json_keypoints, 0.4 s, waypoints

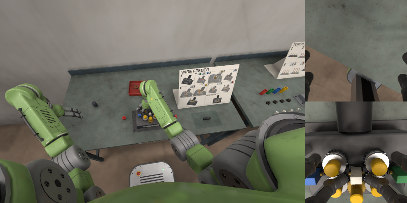R 476 -43 97, 1 0 -100, -1 -100 0, 99, tips 18 -57 147, 18 57 147, -18 21 146, -18 -21 147. L 419 423 205, 0 0 -100, 49 -87 0, 126, tips 18 74 147, 18 -74 147, -18 -74 147, -18 74 147. Base. Head -8 58. Camera 101 -8 825, 52 -8 -85, -14 -99 0
{"right": {"points": [475.6, -42.8, 216.7, 476.9, 16.6, 96.7, 475.8, -102.1, 96.7], "thumb": [18.3, -57.4, 146.7], "index": [18.4, 57.3, 146.6], "middle": [-18.4, 20.6, 146.4], "ring": [-18.4, -21.3, 146.6]}, "left": {"points": [418.7, 423.5, 325.3, 454.3, 359.7, 205.3, 383.0, 487.3, 205.2], "thumb": [18.4, 74.0, 146.6], "index": [18.4, -74.1, 146.5], "middle": [-18.4, -74.1, 146.5], "ring": [-18.4, 74.1, 146.5]}, "base": [0.0, 0.0, 0.000], "head": [-0.141, 1.012]}

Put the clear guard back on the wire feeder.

{"right": {"points": [476.5, -42.5, 253.9, 477.8, 17.1, 134.0, 476.7, -102.1, 133.9], "thumb": [18.3, -57.6, 146.7], "index": [18.4, 57.0, 146.2], "middle": [-18.4, 21.1, 147.0], "ring": [-18.4, -21.0, 146.8]}, "left": {"points": [418.6, 423.6, 325.2, 454.3, 359.8, 205.2, 383.1, 487.4, 205.2]}, "base": [0.1, 0.1, 0.000], "head": [-0.143, 1.009]}
